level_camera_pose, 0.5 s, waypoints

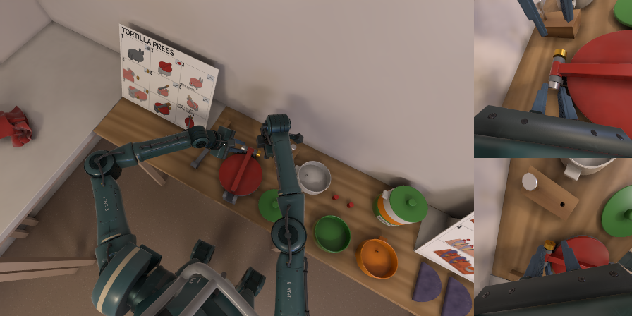R 122 829 356, -3 100 4, 14 4 -99, 32. L 29 885 397, 69 70 15, -33 50 -80, 21. Base. Camera 923, 2 93 37, 100 -2 0
R530707339497600504514504401032 L507721349569570515467550420021 B500500500

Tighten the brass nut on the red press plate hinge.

R530704341532590528562502422032 L507721349570570515467550420000
